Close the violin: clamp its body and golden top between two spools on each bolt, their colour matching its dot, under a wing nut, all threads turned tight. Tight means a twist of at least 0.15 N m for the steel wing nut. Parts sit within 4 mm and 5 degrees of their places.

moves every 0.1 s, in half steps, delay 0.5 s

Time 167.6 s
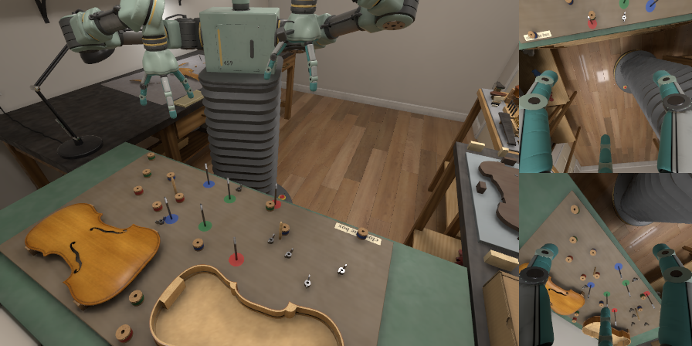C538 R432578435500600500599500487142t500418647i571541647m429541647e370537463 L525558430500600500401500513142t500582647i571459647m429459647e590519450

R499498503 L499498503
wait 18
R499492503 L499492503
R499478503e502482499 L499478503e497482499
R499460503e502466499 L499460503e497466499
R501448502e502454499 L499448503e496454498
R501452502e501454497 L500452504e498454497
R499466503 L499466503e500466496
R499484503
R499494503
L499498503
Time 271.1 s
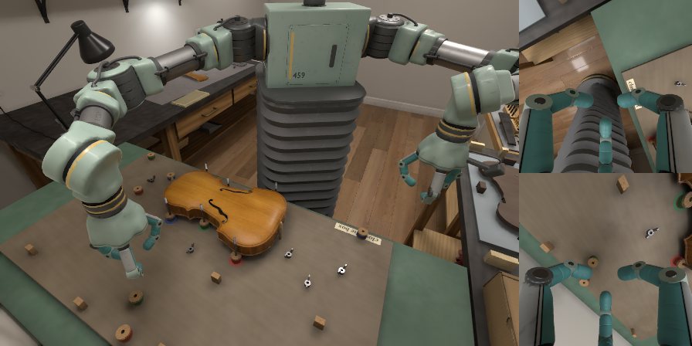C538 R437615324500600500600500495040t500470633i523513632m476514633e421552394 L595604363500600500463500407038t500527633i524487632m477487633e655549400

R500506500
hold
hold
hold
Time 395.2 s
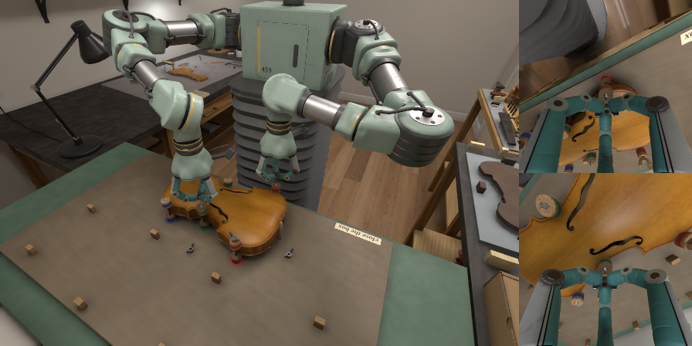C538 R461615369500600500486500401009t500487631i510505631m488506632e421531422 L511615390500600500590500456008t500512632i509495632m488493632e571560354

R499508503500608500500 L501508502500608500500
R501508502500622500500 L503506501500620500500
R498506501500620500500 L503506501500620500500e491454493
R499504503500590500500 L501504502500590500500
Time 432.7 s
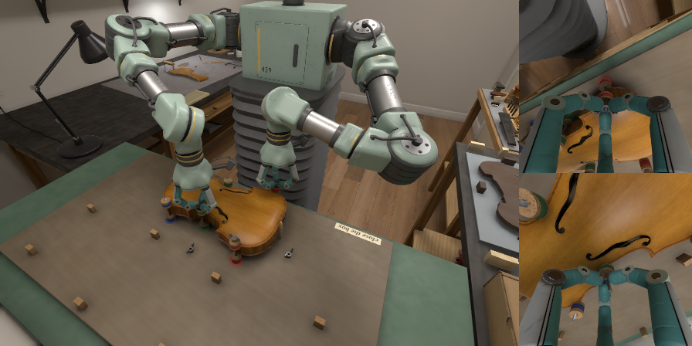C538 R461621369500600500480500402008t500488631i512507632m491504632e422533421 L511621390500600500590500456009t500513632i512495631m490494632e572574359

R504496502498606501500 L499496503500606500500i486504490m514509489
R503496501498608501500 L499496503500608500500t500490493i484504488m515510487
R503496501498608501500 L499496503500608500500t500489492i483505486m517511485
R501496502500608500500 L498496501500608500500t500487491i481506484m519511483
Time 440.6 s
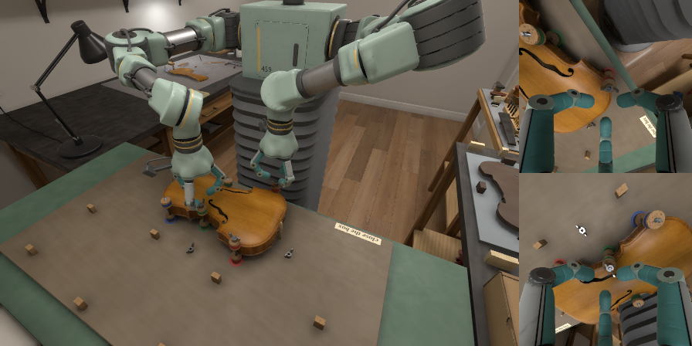C538 R462612366500600500502500600035t500475632i522513633m478513632e420541422 L511612385500600501550500586035t500526633i522487633m477487633e564517355

R485502458498422501500 L516502405500356500500e537526499
R486510460500422500500 L516510409500356500500
R487526466500424500500 L513526416499356498500
R490550471500428500500 L511552428499358498500
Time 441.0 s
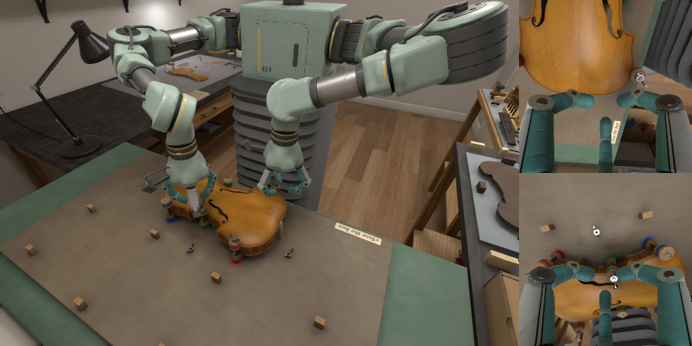C538 R460611360500600500464500593035t500475632i522513633m478513632e423539420 L513612372500600501476499597035t500526633i522487633m477487633e573522354

R492568479499438498500 L509570441499364498500
R494574485497450499500 L507574456499380498500
R494564490497464499500 L505564469498404501500
R497546495498476501500 L503544482498434501500
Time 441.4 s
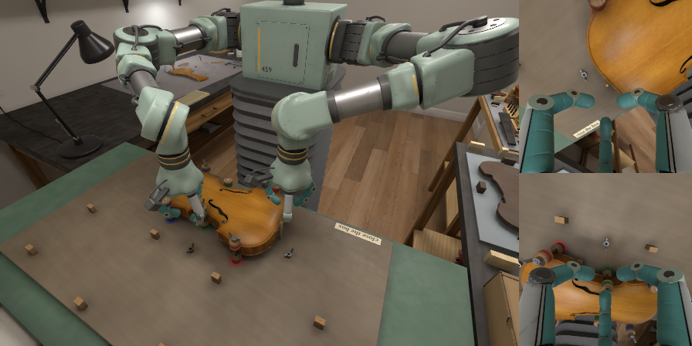C538 R458612353500600500429500570035t500475632i522513633m478513632e428538417 L516613356500600501415499552035t500526633i522487633m477487633e581526354

R498526501500486500500 L502526492498460501500
R499512503 L501512497
hold
L499500503500496500500
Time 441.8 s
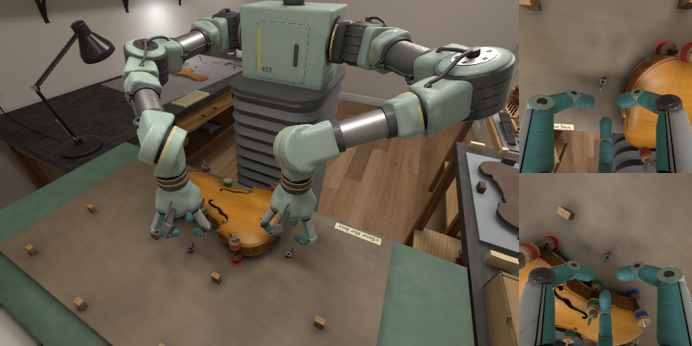C538 R456623349500600500410500543035t500475632i522513633m478513632e433544414 L517623347500600501401500483035t500526633i522487633m477487633e582536353

L499498503
hold
hold
R500504504 L499504503499506498500
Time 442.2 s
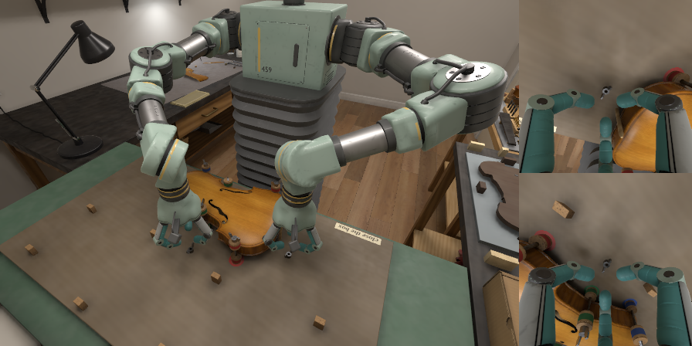C538 R456628348500600500407500536035t500475632i522513633m478513632e435548413 L518628345500600501408500461035t500526633i522487633m477487633e582541353

R500512504 L499512503499512498500
R498528504 L499528503497524499500
R498542504498502501500 L499542503498530501500
R498552504 L499552503500526500500
R499556505 L498554504
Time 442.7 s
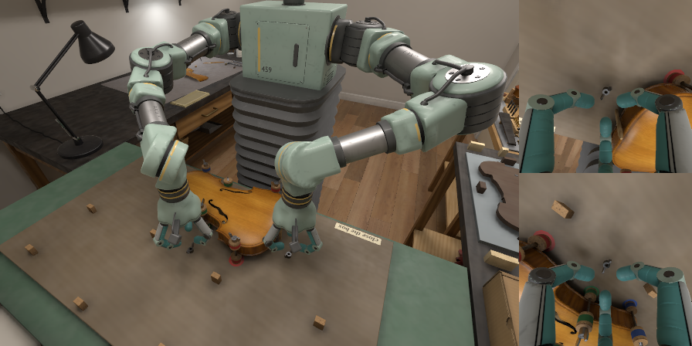C538 R456628348500600500407500536035t500475632i522513633m478513632e435549413 L518628344500600501408500460035t500526633i522487633m477487633e582542353

R498546504 L499544503
R498534504t500504500i496498500m503498500 L499534503t500496500i497503500m504502500
Rt500505500m504498500 Lt500495500i496503500m505502500
Ri496497500 L500508504i496503500
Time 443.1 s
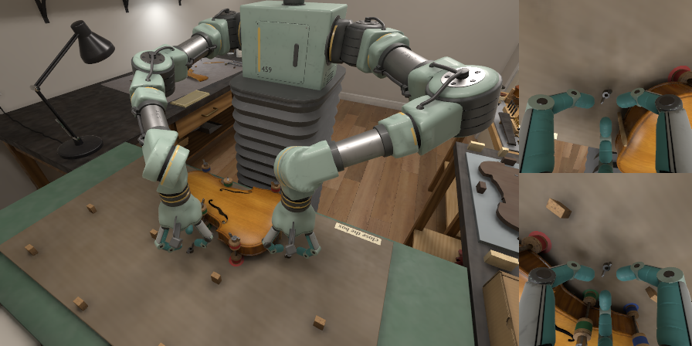C538 R456632348500600500407500536035t500475632i522513633m478513632e436551413 L518632344500600500405500469035t500526633i522487633m477487633e581543353

R500500504t500503500i496497500m504498500 Lt500496500i495503500m505502500
Rt500503500i496497500m504498500 Lt500497500i496502500m504503500
Ri496498500m504498500 Lt500497500i496502500m504503500
Rt500503500i496498500m504498500 Lt500497500i496502500m504503500
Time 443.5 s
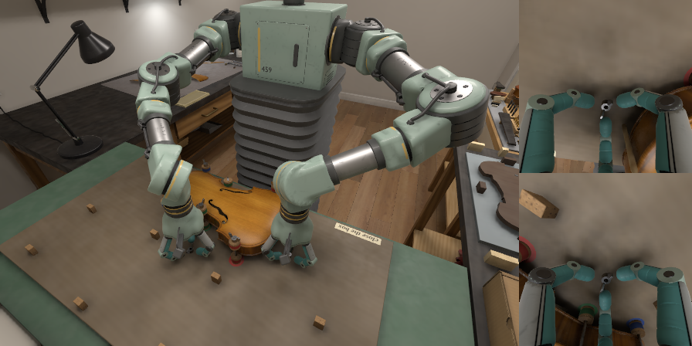C538 R456640348500600500407500536034t500475632i522513633m478512632e438557413 L517640344500600501403500475034t500525633i521487633m478488633e580548353

Rt500503500i496498500m504498500 Lt500496500i496502500m504502500
Rt500504500i496498500m504498500 Lt500496500i496502500m504502500
Rt500504500i496498500m504498500 Lt500496500i496503500m504502500
Rt500504500i496498500m504498500 Lt500500499i499501499m501500499
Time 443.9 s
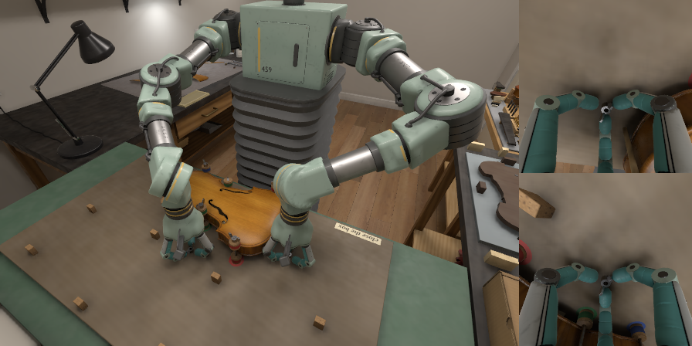C538 R456641348500600499407500536023t500480632i517509633m483510632e438557413 L517641345500600500403500476022t500520633i516491633m483490633e579549353

Rt500499500i501500500m504497500 Lt500499498i496502497m503502497
Ri501500500m504497500 Lt500498498m504502497
Rt500502499i497498498m502498498 Li495503497m505502497
Rt500505498i494497497m503498497
